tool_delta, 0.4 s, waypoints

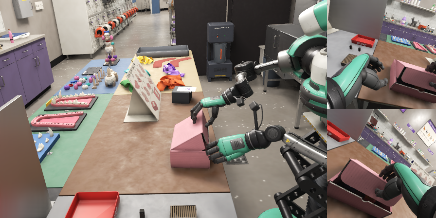R 130 534 1061, -37 93 3, -92 -37 10, 40, tips 15 21 124, 21 75 126, 4 75 125, -12 72 122, -28 74 109. L 157 538 862, -32 64 70, 92 4 38, 30, tips 15 -24 125, 21 -69 126, 4 -69 125, -13 -69 121, -27 -72 109. Base. Camera 1476, -2 40 92, 100 5 0

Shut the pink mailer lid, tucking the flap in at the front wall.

R500484518481500500483t500505499i500496499m500497500r500498500l500496500 L500500500500500500499t500500500i500500500m500500500r500500500l500500500 B500500500
